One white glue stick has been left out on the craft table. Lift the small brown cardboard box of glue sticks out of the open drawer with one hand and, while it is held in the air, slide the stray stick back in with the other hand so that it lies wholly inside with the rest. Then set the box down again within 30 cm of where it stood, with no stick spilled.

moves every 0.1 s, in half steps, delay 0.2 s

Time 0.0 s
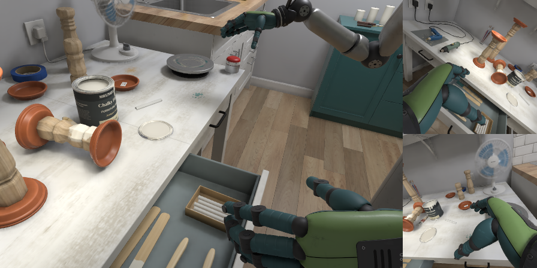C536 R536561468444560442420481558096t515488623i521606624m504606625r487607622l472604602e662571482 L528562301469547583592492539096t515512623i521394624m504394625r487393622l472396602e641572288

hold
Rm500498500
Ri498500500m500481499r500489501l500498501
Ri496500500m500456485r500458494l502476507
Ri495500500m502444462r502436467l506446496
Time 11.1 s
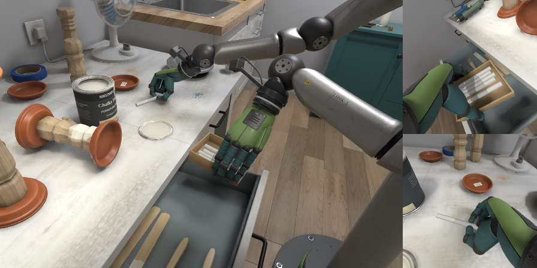C536 R471611449464587466431500572000t517535606i519555608m506544568r490540560l479540554e589550450 L524600362486599510555500584086t515505625i521403626m504404625r488405622l472404606e604564316

R530426488i501494497m500500497l500501498
R534434485m500501498r500501499l500501498e531524525
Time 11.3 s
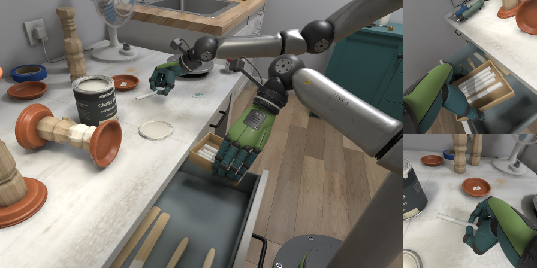C536 R472604448464587466431500572000t517535606i519555608m506544566r490540559l478540553e592553451 L524600362486598510555500584086t515505625i521403626m504404625r488405622l472404606e604564316

R534448485e525514534
R524470489m500501499r500501499e515508528
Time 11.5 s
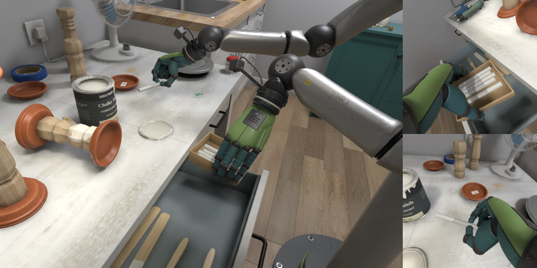C536 R475596447464587466431500572000t517535606i519555608m506544565r490541557l478541552e596557453 L524600362486598510555500584086t515505625i521403626m504404625r488405622l472404606e604564316

hold
hold
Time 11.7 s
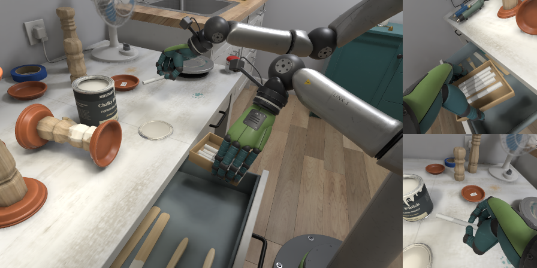C536 R479590446464587466431500572000t517535606i519555608m506545563r490542557l478542551e598558457 L524600362486599510555500584086t515505625i521403626m504404625r488405622l472404606e604564316

hold
hold
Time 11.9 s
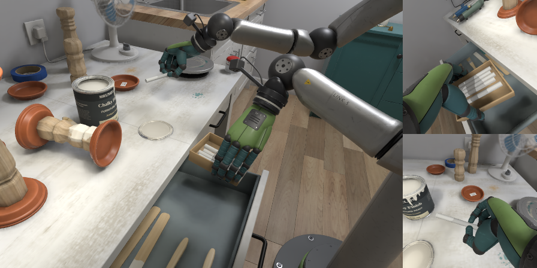C536 R480589445464587466431500572000t517535606i519555608m506545563r490542556l478542551e599559458 L524600362486598510555500584086t515505625i521403626m504404625r488405622l472404606e604564316

hold
R506498497499494496500 L492498512500508500500
R511494492499486492500 L482496524500518500500
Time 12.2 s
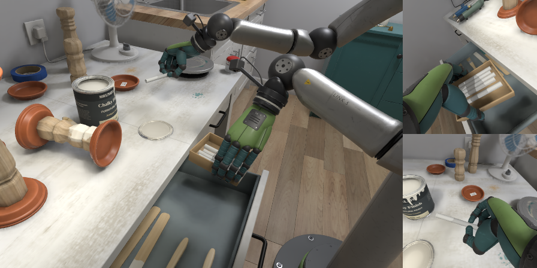C536 R480589445464587465431500572000t517535606i519555608m506545563r490542556l478542551e599559458 L524600362486599510555500584086t515505625i521403626m504404625r488405622l472404606e604564316

R516492487500476490500 L474494533500526498500t498482502i501507501m500505500r500504501l499499500
R519492482499470486500 L467494541500530498500
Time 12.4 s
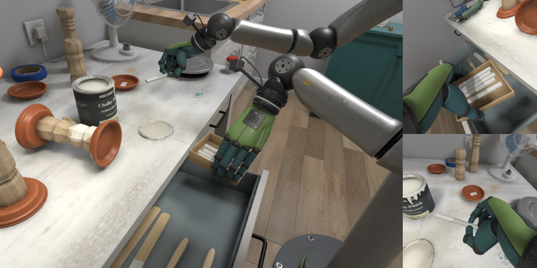C536 R481589445466587465429501571000t517535606i519555608m506545563r490542556l478542551e599559459 L524600363486598510557500582086t515505625i521403626m504404625r488405622l472404606e603564316

R521492480499468484500 L464494546500532498500
R523492481499468484500 L464494546500534498500r500503500l500498499
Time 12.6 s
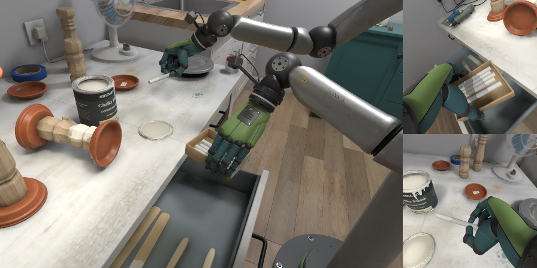C536 R483588443472588462424504565000t517535606i519555608m506545563r490542556l478542551e599558460 L521599366488599511564499577086t515505625i521403626m504404625r488404622l472403606e601562317

R525492479499468484500 L464492547502536498500
R523492479499468484500 L464492547502534498500t499483502l501500500
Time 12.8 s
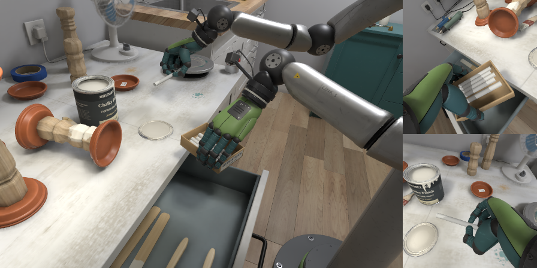C536 R485587441482589459417508555000t517535606i519555608m506545563r490542556l478542551e598556462 L517599371490599512573499568086t515504625i521403626m504404625r488404622l471402606e599560319

R521492480501468484500 L464492546500534498500
R523492479501466484500 L464494547500534498500
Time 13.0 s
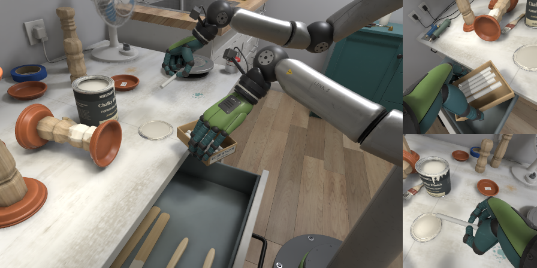C536 R488587439490590458413512548000t517535606i519555608m506545563r490542556l478542551e597555463 L514598375492599513580498561086t514504625i521403626m504404625r488404622l472401605e596558321

R522492476499466484500 L462494548502534500500e471470520
R519496472499468484500 L464494547502534500500
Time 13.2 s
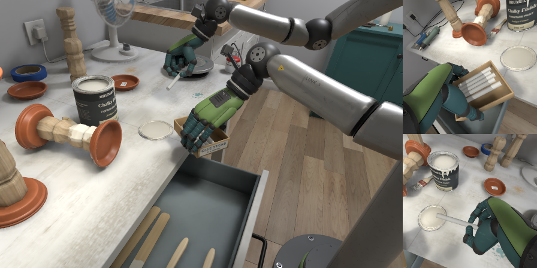C536 R491586436503590457408519534000t517535606i519555608m506545563r490542556l478542551e596553464 L509597382496599514588497547086t514504625i522403626m504404625r488404622l472401605e593556324

R518498464499470484500 L465492543500534498500t501483502r500505501
R515502461499470486500 L465492543500532498500
